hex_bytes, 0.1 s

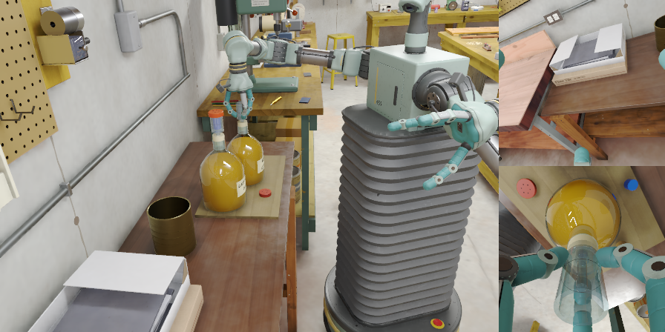R -57 468 1358, 1 100 -1, -29 2 96, 29, tips 0 -22 145, 19 12 144, -19 12 145. L 297 324 705, -96 24 -15, -18 -7 98, 142, tips 0 82 147, 71 -41 147, -71 -41 147. Base. Camera 740, -3 45 90, 100 6 0

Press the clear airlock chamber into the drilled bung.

8058017CC800800800E5680077F8408A6859867759866867800801808800800800000800800800800800800800800800800800800
